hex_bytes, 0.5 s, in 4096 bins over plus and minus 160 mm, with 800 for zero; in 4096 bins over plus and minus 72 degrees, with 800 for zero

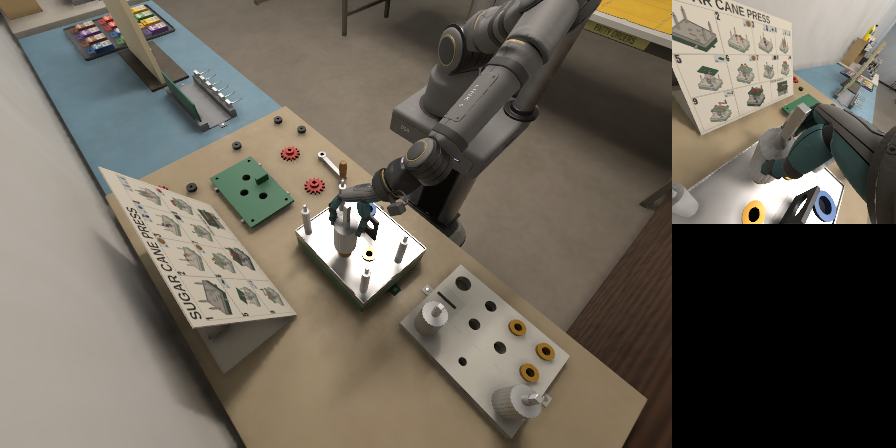R 18 547 356, -20 92 -33, -86 -1 51, 44, tips 12 10 105, 16 66 105, 2 66 106. Base. Camera 718, 0 83 55, 100 1 0

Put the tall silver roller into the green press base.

7C27FE8578047FE7F2A3A7F07FD7F5800800800800800800800800800
